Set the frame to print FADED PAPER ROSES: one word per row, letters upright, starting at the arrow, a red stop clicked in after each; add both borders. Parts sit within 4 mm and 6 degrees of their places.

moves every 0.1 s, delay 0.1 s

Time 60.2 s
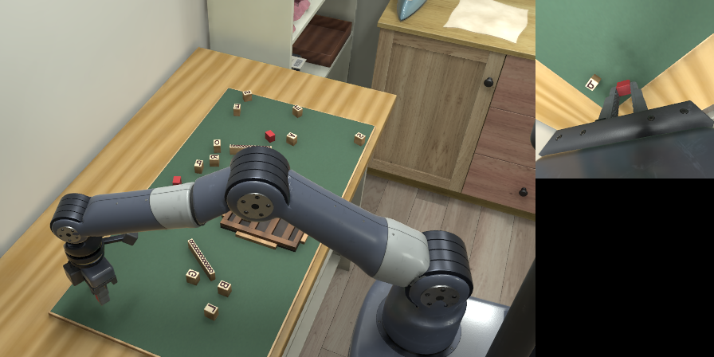C545 R424752419500600500566500425022e502666412

R544490534500492500500
R549495537500491500500
R550497538500490500500
R550499538500490499500
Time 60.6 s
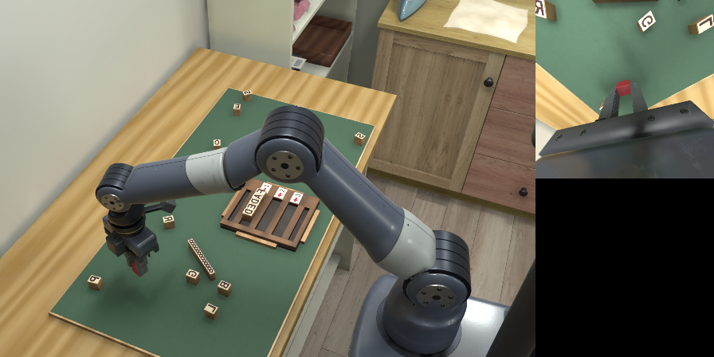C545 R442748434499600500575500433022e514651418

R550499538500491499500
R549499538500491500500
R550499539500490500500
R551499539501490499500
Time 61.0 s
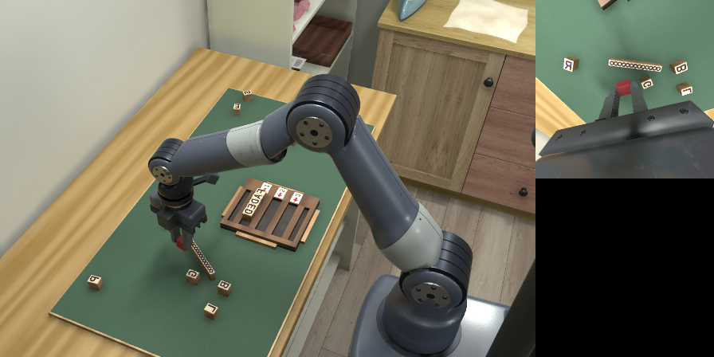C545 R463748451499600500584500445022e527641425

R549500537501491499500
R547502536500491499500
R543504533500492500500
R534507526500494500500
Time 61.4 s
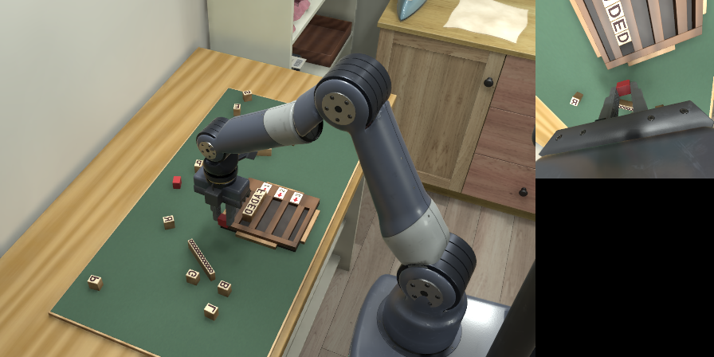C545 R484749467500600500590500457022e538636432

R523509517501496499500
R512511509501498499500
R504511503
R501509500
